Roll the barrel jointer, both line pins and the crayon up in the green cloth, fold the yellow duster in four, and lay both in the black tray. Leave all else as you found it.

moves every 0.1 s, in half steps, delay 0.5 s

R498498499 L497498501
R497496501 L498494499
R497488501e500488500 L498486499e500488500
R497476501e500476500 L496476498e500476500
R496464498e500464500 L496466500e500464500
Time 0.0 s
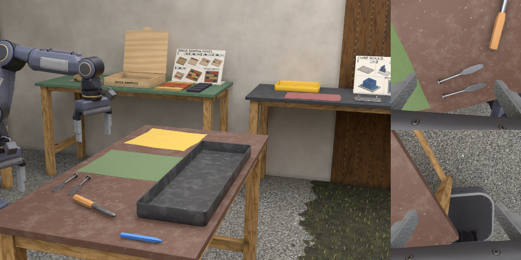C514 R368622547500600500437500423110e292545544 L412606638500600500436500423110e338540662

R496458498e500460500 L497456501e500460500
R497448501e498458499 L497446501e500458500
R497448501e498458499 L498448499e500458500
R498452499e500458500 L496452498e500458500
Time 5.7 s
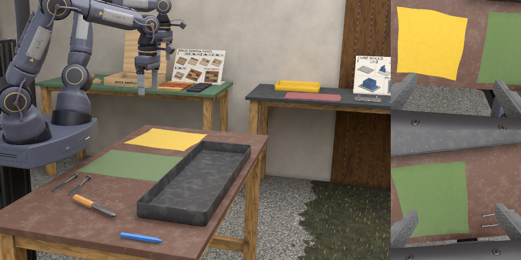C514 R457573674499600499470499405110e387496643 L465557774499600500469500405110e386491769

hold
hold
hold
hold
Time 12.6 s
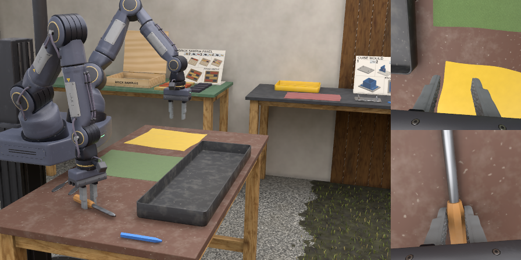C514 R413651602499600500432500427023e402516606 L478616752500600500405500532043e428500774

R513482561500462500500
R513492566500462500500
R512498563500462500500
R512500563500462500500
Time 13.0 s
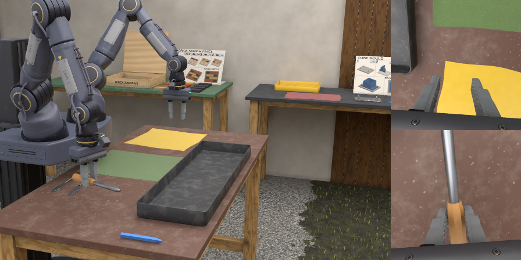C514 R414635605500600500441500420023e389502614 L478615752500600500405500532043e428500774

R513500566500462500500
R513500566500462500500
R513500566503462499500
R514500564503462499500
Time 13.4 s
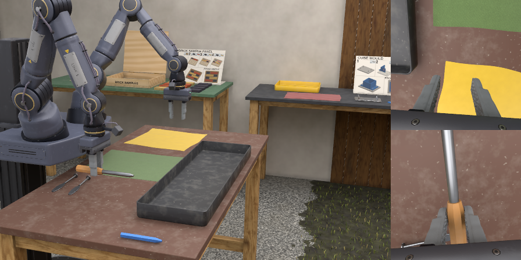C514 R418630619500600500469500405023e388499620 L478615752500600500405500532043e428501774

R512500563500462500500
R514500564500462500500
R513500566500462500500
R513500566501462498500
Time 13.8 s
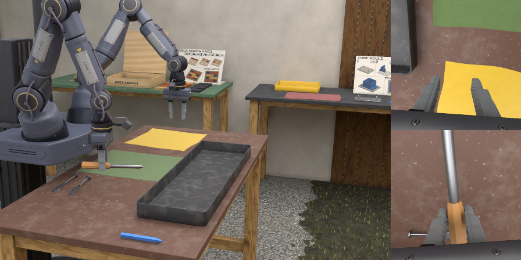C514 R421631633500600499498499400023e393499627 L478616752500600500405500532043e428500774

R514500564501462498500
R512500563500464500500
R511500565500462500500
R512500563500462500500
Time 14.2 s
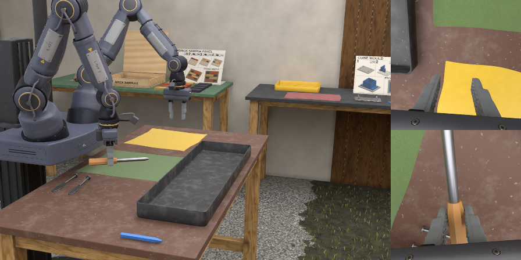C514 R424631647500600500526500403023e398499633 L478616752500600500405500532043e428500774

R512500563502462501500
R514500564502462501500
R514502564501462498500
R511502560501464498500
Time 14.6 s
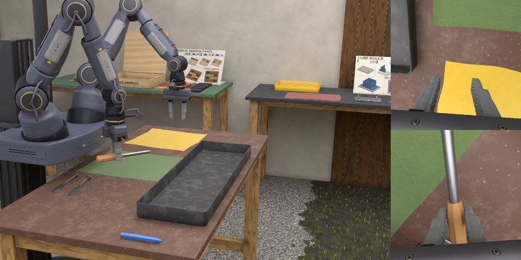C514 R427631661500600499552500414023e403500640 L478616752500600500405500532043e428500774

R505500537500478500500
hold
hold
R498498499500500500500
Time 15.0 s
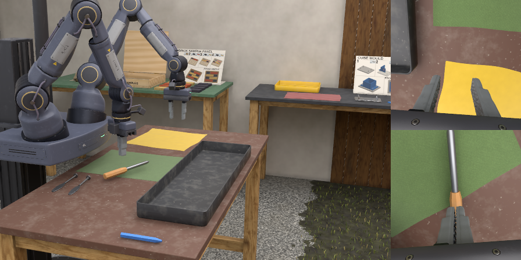C514 R431632675500600500574500433000e408503646 L478616752500600500405500532043e428500774

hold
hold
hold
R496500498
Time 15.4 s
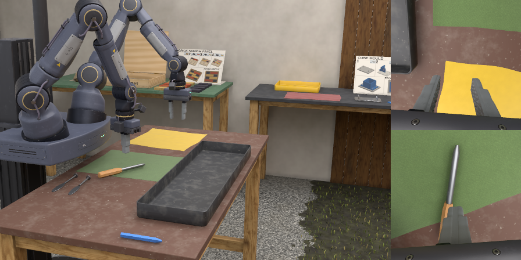C514 R432632681500600500582500443000e411505650 L478616752500600500405500532043e428500774

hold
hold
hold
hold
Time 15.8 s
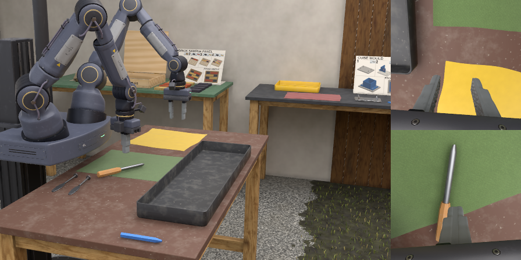C514 R432632681500600499582500443000e411505650 L478616752500600500405500532043e428500774

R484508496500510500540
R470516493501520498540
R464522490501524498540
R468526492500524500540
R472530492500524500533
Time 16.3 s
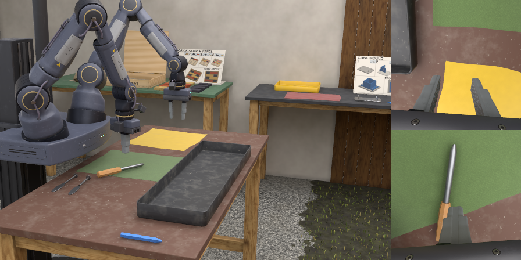C514 R432632681500600500582500443000e411505650 L478616752500600500405500532043e428500774

R478532495500522500500
R486534497500514500500
R490534497
R495532497
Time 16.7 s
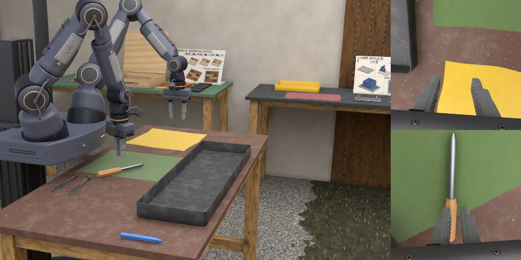C514 R427636680500600500574500432021e410504655 L478616752500600500405500532043e428500774

R496530498
R498530499
R498526499
R498514499
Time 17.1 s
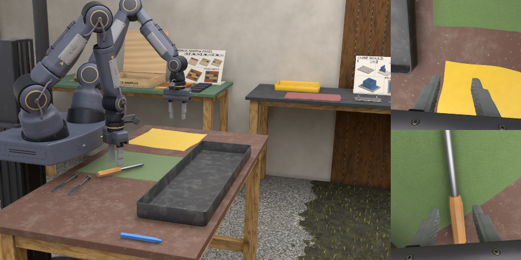C514 R423642679500600500565500424047e413507664 L478616752500600500405500532043e428500774

R498504499
hold
R498500499501500498460
R498500499501500498460
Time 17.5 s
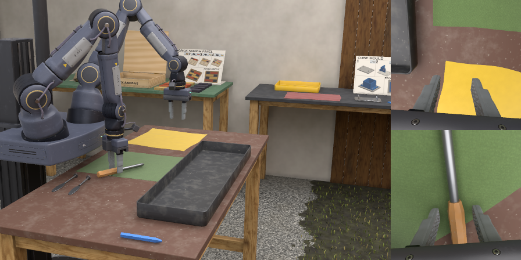C514 R423650679500600500564500424047e417513670 L478616752500600500405500532043e428500774

R496498498500500500460
hold
R498500499500500500469
hold
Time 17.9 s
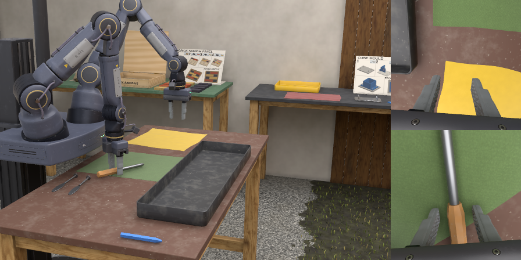C514 R423651679500600500564500424047e418515672 L478616752500600500405500532043e428500774

R498496499
R498476499
R498456499
R498464499
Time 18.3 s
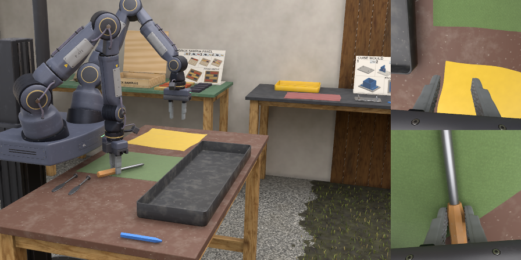C514 R423651679500600500564500424023e418515673 L478616752500600500405500532043e428500774

R496486498
hold
hold
hold
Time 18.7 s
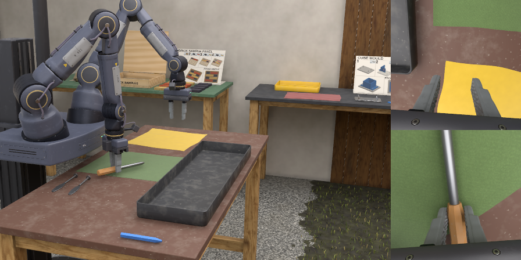C514 R423648679500600500564500424023e417513671 L478616752500600500405500532043e428501774

R498498499
hold
hold
hold
hold
